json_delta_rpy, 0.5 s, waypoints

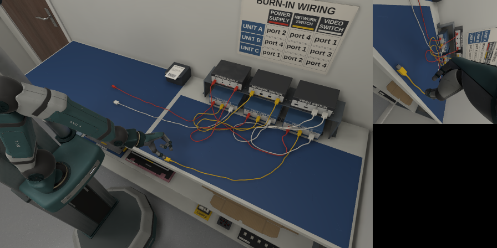R 395 324 973, 59 -6 -81, 10 99 0, 17, tips 15 24 125, 15 69 125, 7 43 74. Base. Camera 801 -39 1819, -38 49 -78, 86 50 -10

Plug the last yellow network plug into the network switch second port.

{"arm": {"position": {"x": -0.6, "y": -0.2, "z": 0.5}, "rotation": {"roll": 0.0, "pitch": -0.1, "yaw": 0.0}, "grip": 0.18, "thumb": {"thumb_x": 0.1, "thumb_y": -0.2, "thumb_z": 0.0}, "index": {"index_x": -0.2, "index_y": 0.3, "index_z": 0.0}, "middle": {"middle_x": -0.1, "middle_y": -0.4, "middle_z": -0.3}}, "base": {"forward": -30.3, "left": 0.0, "turn_left": 0.2}}
